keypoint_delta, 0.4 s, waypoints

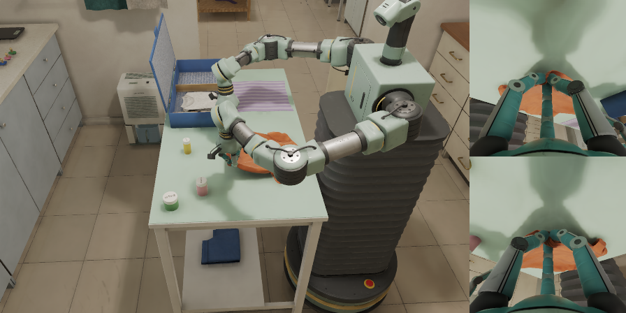R -23 921 1227, 9 98 -16, 95 -4 30, 4, tips 0 -6 148, 9 7 149, -10 7 147. L -14 922 1020, 8 98 16, -98 5 21, 3, tips 0 7 149, 9 -6 148, -9 -7 148. Base. Camera 1855, 0 66 75, 100 1 0

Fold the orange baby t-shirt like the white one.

R466536492501502514492503511t500512494i486490492m511493493 L467536503499502489491503491t500488494i487509492m514509492 B500500500
